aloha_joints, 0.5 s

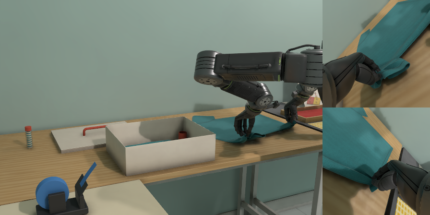R joints 77 48 -98 107 50 -65 71, 515 -176 38, -18 0 -98, 98 -1 -18, 0, tips 14 40 102, 18 49 107, 4 45 105, -10 40 102, -24 41 92. L joints 88 44 -118 125 35 -68 98, 449 129 39, -6 0 -100, -100 2 6, 0, tips 13 -35 103, 18 -48 105, 3 -48 104, -10 -44 102, -23 -45 92. Torso joints 683. Base. Camera -622 994 492, 88 -40 -25, -41 -91 0
[1.543, 0.766, -2.056, 2.177, 0.607, -1.189, 1.716, 0.00, 0.013, -0.035, 0.103, 0.018, -0.048, 0.105, 0.003, -0.048, 0.104, -0.010, -0.044, 0.102, -0.023, -0.045, 0.092, 1.352, 0.845, -1.719, 1.874, 0.876, -1.127, 1.238, 0.00, 0.014, 0.040, 0.102, 0.018, 0.049, 0.107, 0.004, 0.045, 0.105, -0.010, 0.040, 0.102, -0.024, 0.041, 0.092, 0.683, 0.000, 0.000, 0.000]

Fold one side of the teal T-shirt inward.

[1.656, 0.755, -2.023, 2.105, 0.877, -1.146, 1.563, 0.00, 0.014, -0.045, 0.099, 0.018, -0.041, 0.103, 0.003, -0.047, 0.104, -0.010, -0.044, 0.102, -0.023, -0.045, 0.092, 1.376, 0.816, -1.706, 1.807, 0.988, -1.149, 1.159, 0.00, 0.014, 0.049, 0.098, 0.017, 0.037, 0.102, 0.004, 0.041, 0.103, -0.010, 0.041, 0.102, -0.024, 0.042, 0.092, 0.683, 0.000, 0.000, 0.000]
